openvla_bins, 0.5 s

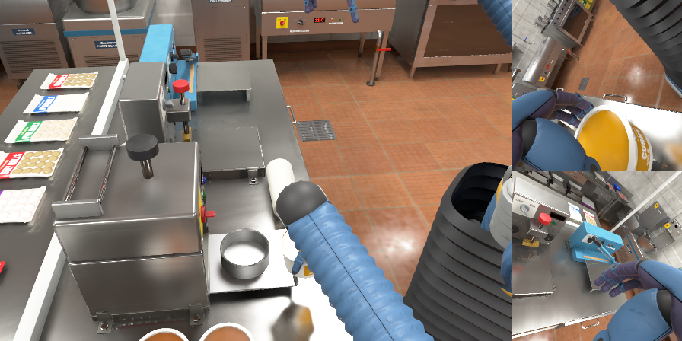R 197 -409 1067, 0 78 63, -77 -40 50, 116, tips 15 -27 139, 23 111 142, 6 111 142, -11 111 137. L 107 164 875, -12 73 67, -44 57 -70, 104, tips 15 18 142, 23 -101 142, 6 -101 142, -11 -103 137. Camera 1637, 0 -78 -63

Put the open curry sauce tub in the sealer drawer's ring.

128 128 128 128 128 128 255 128 128 128 128 128 128 128 128 128 128 128 128 87 115 148 127 72 83 194 128 128 128 128 128 128 128 128 128 128 128 128
